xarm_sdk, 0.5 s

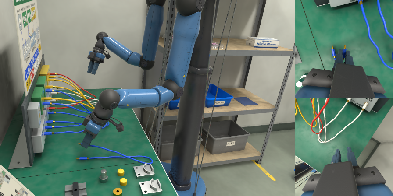R 422 -334 148, 34 30 -89, 67 -74 0, 24. L 494 310 56, 38 -18 -91, -44 -90 0, 12. Base. Camera 528 1146 613, -29 -87 -39, -96 28 7
right.set_servo_cartesian([422.0, -333.8, 147.8, 179.8, -26.9, 42.1])
right.set_gripper_position(213)
left.set_servo_cartesian([493.9, 309.5, 55.9, -179.9, -24.8, -26.4])
left.set_gripper_position(105)
base.move(0.0, 0.0, 0.0)

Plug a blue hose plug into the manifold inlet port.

right.set_servo_cartesian([422.1, -334.0, 147.7, 179.7, -27.0, 42.2])
left.set_servo_cartesian([545.2, 279.3, 87.9, -180.4, -25.1, -5.2])
left.set_gripper_position(0)
